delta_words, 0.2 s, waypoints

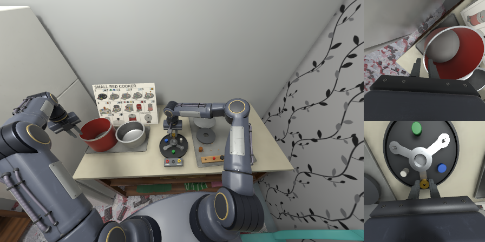R -53 651 477, 0 100 0, -100 0 1, 24. L -573 539 398, 0 100 -1, 67 0 74, 18. Base. Head -14 47. Camera 1505, 0 74 68, 100 0 0

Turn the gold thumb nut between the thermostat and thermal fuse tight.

R down 1 away 1 cw 9 close 6 L right 0 B500500500
